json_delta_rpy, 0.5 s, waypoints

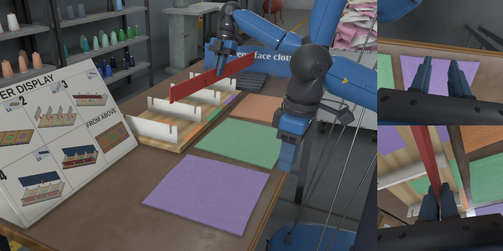R 419 -384 149, 25 21 -95, -68 73 -2, 10. L 401 221 129, 6 -5 -100, 64 77 0, 30. Base. Camera 708 812 527, -13 -89 -44, -99 15 -1

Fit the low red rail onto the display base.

{"right": {"position": {"x": 56.7, "y": 74.4, "z": -19.2}, "rotation": {"roll": 1.3, "pitch": -0.2, "yaw": 11.0}, "grip": 0.00}, "base": {"forward": 0.1, "left": -0.1, "turn_left": 0.0}}
